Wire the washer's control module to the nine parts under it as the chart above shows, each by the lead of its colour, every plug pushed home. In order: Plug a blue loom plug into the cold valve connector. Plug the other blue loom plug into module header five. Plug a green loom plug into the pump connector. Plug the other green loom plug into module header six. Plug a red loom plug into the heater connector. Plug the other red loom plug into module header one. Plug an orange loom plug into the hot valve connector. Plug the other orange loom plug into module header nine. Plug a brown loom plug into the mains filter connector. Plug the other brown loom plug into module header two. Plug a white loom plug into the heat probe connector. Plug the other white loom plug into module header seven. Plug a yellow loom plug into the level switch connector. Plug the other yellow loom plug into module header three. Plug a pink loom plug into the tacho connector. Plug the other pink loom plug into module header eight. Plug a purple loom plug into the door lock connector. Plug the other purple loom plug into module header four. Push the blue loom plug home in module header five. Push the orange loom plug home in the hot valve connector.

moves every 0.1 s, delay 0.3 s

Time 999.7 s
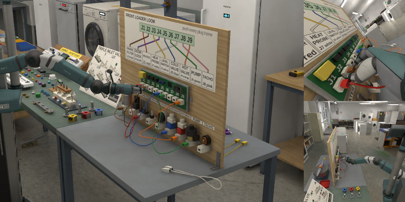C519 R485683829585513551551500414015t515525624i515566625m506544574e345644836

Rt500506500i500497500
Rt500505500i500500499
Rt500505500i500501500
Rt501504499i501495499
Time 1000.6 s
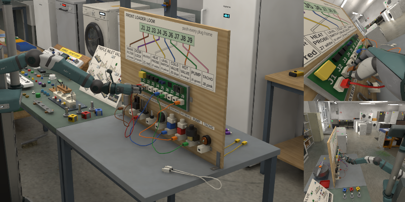C519 R484683829585512551551500414005t515533625i516563625m506543574e345644836

Rt504530486i506470486m500500497
Rm500500497
hold
Rm500500497
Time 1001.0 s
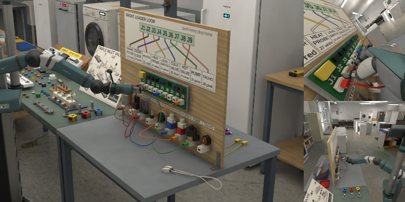C519 R485683829585512551551500414003t515534624i516560625m506543570e345644836

hold
Rm500500497
R499499498
hold
Rm500501498
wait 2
R501499500
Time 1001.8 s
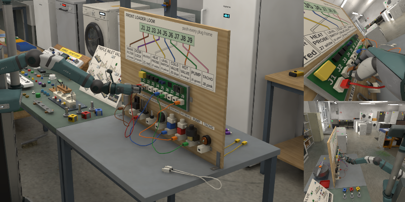C519 R485683829585513551551500414003t515534624i516560625m506544563e345644836

R502499501
R503499502
R505500503
R505500504
R506500504
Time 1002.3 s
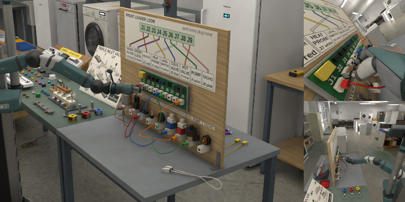C519 R485683829585512551551500414004t515533624i516560625m506545562e345644836

R507500505500499500500
R507500506
hold
hold
